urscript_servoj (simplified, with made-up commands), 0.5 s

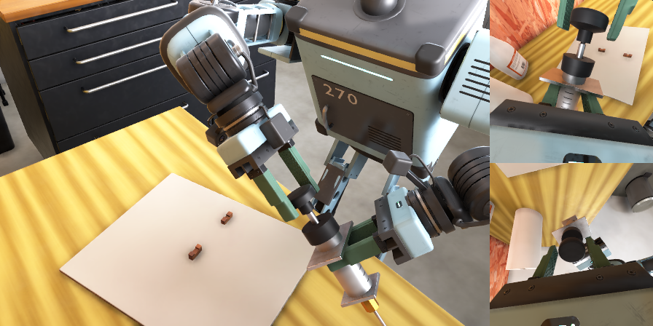R joints 132 -3 -88 47 -48 68 127, 582 154 237, -4 71 -71, -98 -16 -10, 55. L joints -37 117 68 111 104 -34 151, 577 219 170, 56 -59 -58, -83 -43 -37, 38. Torso joints 414. Base. Camera 947 381 648, -58 -51 -63, -66 75 -1
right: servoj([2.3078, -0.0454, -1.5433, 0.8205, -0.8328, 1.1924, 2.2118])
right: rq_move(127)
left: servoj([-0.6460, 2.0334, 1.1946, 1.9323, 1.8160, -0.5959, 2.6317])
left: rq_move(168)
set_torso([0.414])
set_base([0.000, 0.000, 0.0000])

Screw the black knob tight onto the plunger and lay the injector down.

right: servoj([2.2458, -0.0474, -1.3994, 0.8288, -0.9921, 1.2394, 1.0763])
left: servoj([-0.6441, 2.0329, 1.1950, 1.9338, 1.8149, -0.5967, 2.6330])
left: rq_move(189)
set_base([0.000, 0.000, -0.0001])
